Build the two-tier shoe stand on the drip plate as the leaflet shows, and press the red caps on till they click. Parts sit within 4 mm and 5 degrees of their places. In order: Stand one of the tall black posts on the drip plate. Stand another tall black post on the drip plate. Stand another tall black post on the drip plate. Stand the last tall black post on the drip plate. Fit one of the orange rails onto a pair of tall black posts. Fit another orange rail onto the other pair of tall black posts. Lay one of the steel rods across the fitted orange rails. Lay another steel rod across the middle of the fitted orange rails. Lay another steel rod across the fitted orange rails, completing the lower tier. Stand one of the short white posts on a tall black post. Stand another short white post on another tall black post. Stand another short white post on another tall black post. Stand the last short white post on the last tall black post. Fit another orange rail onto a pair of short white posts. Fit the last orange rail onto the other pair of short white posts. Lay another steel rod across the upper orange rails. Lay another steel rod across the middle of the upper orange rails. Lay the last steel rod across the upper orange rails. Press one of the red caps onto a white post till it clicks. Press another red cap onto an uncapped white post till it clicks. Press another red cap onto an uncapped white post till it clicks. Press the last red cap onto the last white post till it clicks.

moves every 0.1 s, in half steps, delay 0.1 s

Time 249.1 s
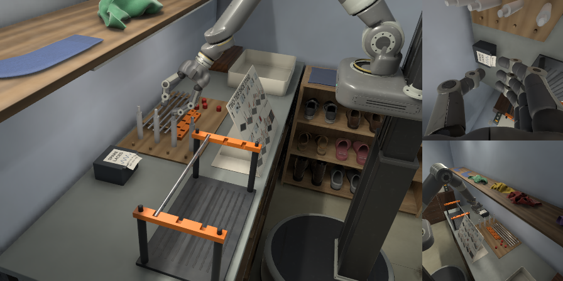C533 R472646527448582476584545471020t500475676i530519678m500518678r470518678e571514553

R506516574496502486500t500504500i500499500m500499500r500499500
R511520574498504486500t500502499
R512524573500504485500t500505499i500499500m500498500r500498500
R513528569502502486500t500502500m500501500r500501500
R517536563502502486500t500501500m500499500r500499500
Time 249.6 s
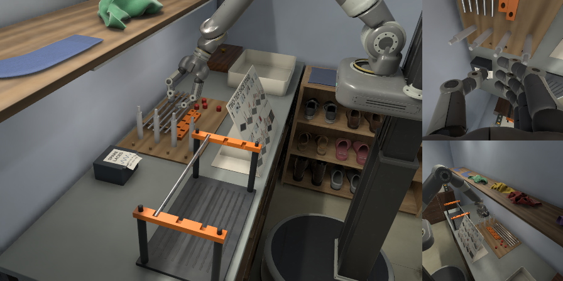C533 R475652547459588475589533468014t500479675i530517678m500516678r470516678e567517550

R521540558504504483500t500503499i500498499m500499499r500498499
R522546556505504482500t500499500i500500501m500501500r500501500
R523548551505502482500t500502500i500499500m500499500r500499500
R524552549506502480500t500505499i500498500m500498500r500498500
R523554547508502479500t500506498i500497499m500497499r500497499
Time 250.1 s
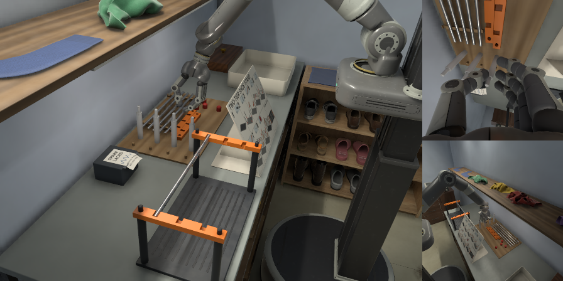C533 R481665563473594480593519467011t500481675i530516678m500516678r470515678e560526549

R520554541509500476500t500500501i500501500m500502500r500502500
R518552540510500474500
R513548540510500474500m500503501r500503501
R508540538508498474500
R502530539508498474500
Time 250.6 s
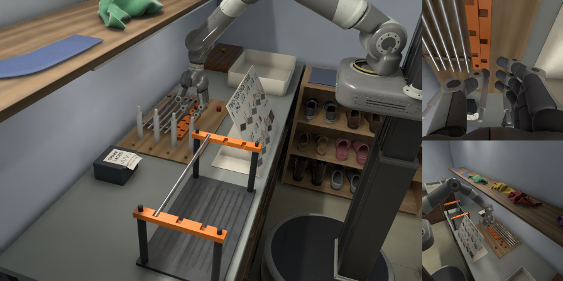C533 R486678574497599487595499468012t500481676i530517678m500517678r470517678e551543545

R496520537507498475500
R494512536507498475500
R491506534506500478500
R491512524504500485500
R494520516502500490500
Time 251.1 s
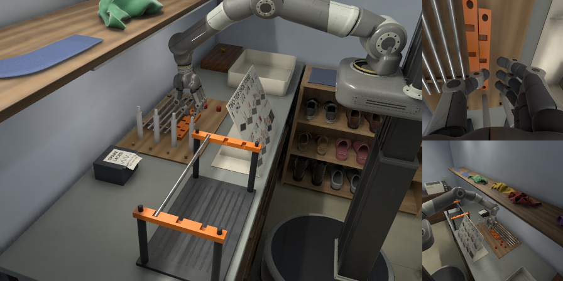C533 R485682583518598493593481469013t500481676i530517678m500517678r470517678e545561548

R499520507
R500512500
R499504498
hold
hold
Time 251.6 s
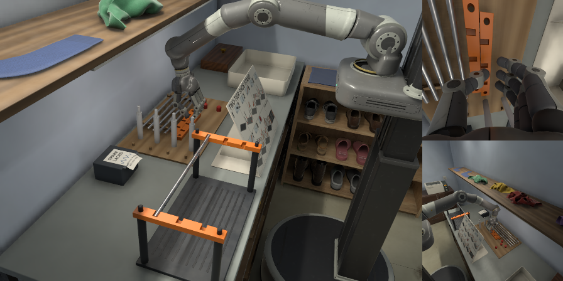C533 R485685584520598493593479469013t500481676i530517678m500517678r470517678e545565549

hold
R501518502500498500500
R499536503
R498542501
R500530500
R508516499e502500504
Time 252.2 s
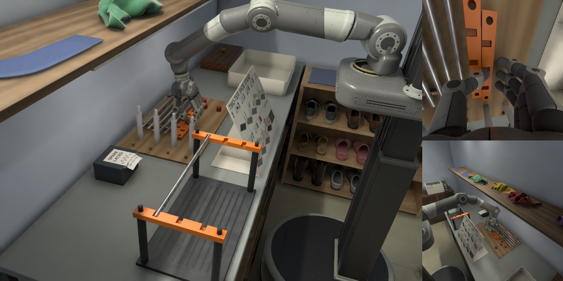C533 R484692584520598493593479470012t500482675i530517678m500517678r470517678e544571550

R517510495t500498501
R529510492t500497501
R540510487
R546508484t500496502
R546508484t500496502
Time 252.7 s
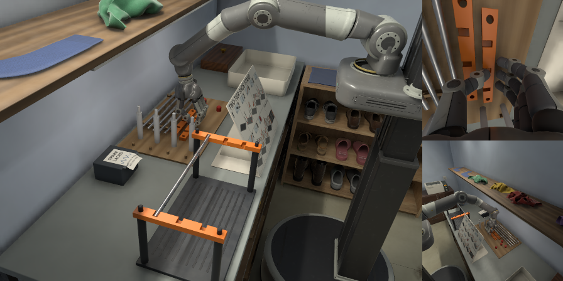C533 R490692582519598493593480469011t500483675i530517678m500517678r470517678e545563547

R544508485t500496502
R544510485t500496502
R544510485t500496502
R542506486t500495502
R526494491
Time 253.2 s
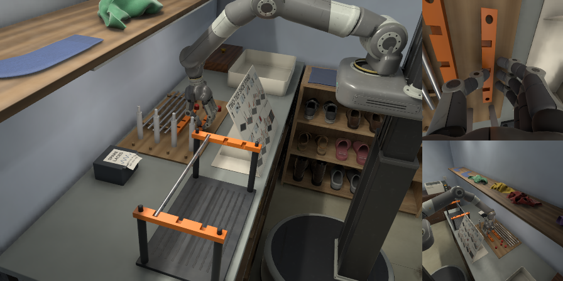C533 R500692579518598493593481469013t500481675i530517678m500517678r470517678e546555543

R505480498t500496502
R477482512t500499501
R456492524t500502499
R447502530t500503499
R447504530
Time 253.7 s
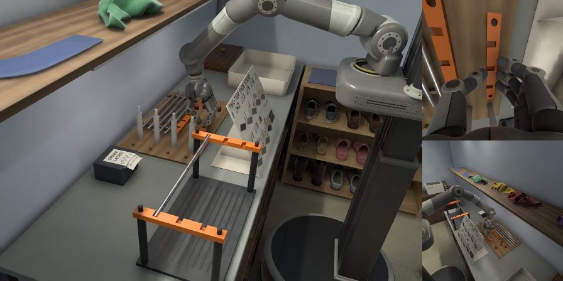C533 R496689581520598493593479470016t500478677i530517678m500517678r470517678e545559546

R449502529
R447502530
R447502530
R451506528
R470514516
